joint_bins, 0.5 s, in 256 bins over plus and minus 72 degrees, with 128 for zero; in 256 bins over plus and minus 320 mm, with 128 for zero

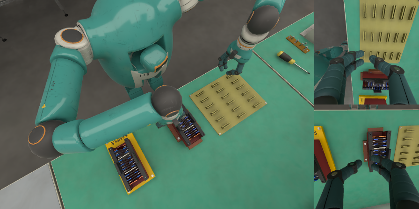R joints 93 51 -61 110 100 -92 -10, 402 -69 181, -1 13 -99, 1 99 13, 20, tips 0 -19 146, 12 18 146, -12 18 146. L joints 131 87 -113 128 -68 75 56, 346 263 187, 1 0 -100, 100 -2 1, 11, tips 0 15 145, 12 -14 146, -12 -14 147. Torso joints 481. Base. Camera 500 -175 713, -32 17 -93, 53 85 -3

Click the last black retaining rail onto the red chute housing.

119 153 136 151 136 129 126 41 128 128 128 128 128 128 128 128 128 128 128 128 128 128 128 128 23 128 128 128 128 128 128 128 128 128 128 128 128 128
